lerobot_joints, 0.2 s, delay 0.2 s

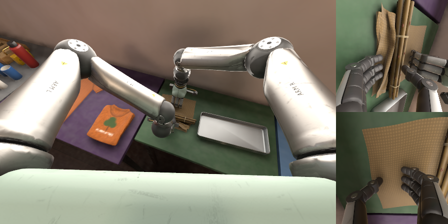R joints 90 7 -118 68 -63 8 -10, 599 -49 19, 3 0 -100, -96 27 -3, 41, tips 0 -30 145, 23 29 146, 0 29 147, -23 29 146. L joints 88 8 -122 118 -63 -53 2, 461 -7 36, 58 -16 -80, 77 -21 60, 42, tips 0 31 145, 23 -29 147, 0 -29 147, -23 -29 147. Torso joints 745. Base. Camera 124 2 657, 53 2 -85, 3 -100 0
{"right_j1.pos": 90.2, "right_j2.pos": 6.5, "right_j3.pos": -118.0, "right_j4.pos": 68.4, "right_j5.pos": -62.9, "right_j6.pos": 8.4, "right_j7.pos": -10.0, "right_grip.pos": 33, "right_thumb_x.pos": 0.0, "right_thumb_y.pos": -30.1, "right_thumb_z.pos": 144.9, "right_index_x.pos": 23.0, "right_index_y.pos": 28.9, "right_index_z.pos": 146.5, "right_middle_x.pos": 0.0, "right_middle_y.pos": 28.8, "right_middle_z.pos": 146.6, "right_ring_x.pos": -23.0, "right_ring_y.pos": 28.5, "right_ring_z.pos": 146.5, "left_j1.pos": 88.5, "left_j2.pos": 7.9, "left_j3.pos": -121.8, "left_j4.pos": 118.0, "left_j5.pos": -63.3, "left_j6.pos": -53.2, "left_j7.pos": 2.2, "left_grip.pos": 33, "left_thumb_x.pos": 0.0, "left_thumb_y.pos": 30.6, "left_thumb_z.pos": 145.4, "left_index_x.pos": 23.0, "left_index_y.pos": -29.2, "left_index_z.pos": 146.8, "left_middle_x.pos": 0.0, "left_middle_y.pos": -28.7, "left_middle_z.pos": 146.6, "left_ring_x.pos": -23.0, "left_ring_y.pos": -28.6, "left_ring_z.pos": 146.5, "t1.pos": 745.1, "forward.pos": 0.0, "left.pos": 0.0, "turn_left.pos": 0.0}

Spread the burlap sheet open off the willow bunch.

{"right_j1.pos": 90.0, "right_j2.pos": 6.4, "right_j3.pos": -118.1, "right_j4.pos": 68.1, "right_j5.pos": -62.7, "right_j6.pos": 8.3, "right_j7.pos": -10.1, "right_grip.pos": 33, "right_thumb_x.pos": 0.0, "right_thumb_y.pos": -30.2, "right_thumb_z.pos": 144.7, "right_index_x.pos": 23.0, "right_index_y.pos": 28.9, "right_index_z.pos": 145.8, "right_middle_x.pos": 0.0, "right_middle_y.pos": 29.4, "right_middle_z.pos": 147.1, "right_ring_x.pos": -23.0, "right_ring_y.pos": 28.9, "right_ring_z.pos": 146.6, "left_j1.pos": 88.0, "left_j2.pos": 7.9, "left_j3.pos": -122.1, "left_j4.pos": 118.1, "left_j5.pos": -63.1, "left_j6.pos": -53.8, "left_j7.pos": 2.2, "left_grip.pos": 33, "left_thumb_x.pos": 0.0, "left_thumb_y.pos": 30.7, "left_thumb_z.pos": 145.3, "left_index_x.pos": 23.0, "left_index_y.pos": -29.3, "left_index_z.pos": 146.7, "left_middle_x.pos": 0.0, "left_middle_y.pos": -28.6, "left_middle_z.pos": 146.5, "left_ring_x.pos": -23.0, "left_ring_y.pos": -29.4, "left_ring_z.pos": 146.4, "t1.pos": 744.8, "forward.pos": 0.0, "left.pos": 0.0, "turn_left.pos": 0.0}
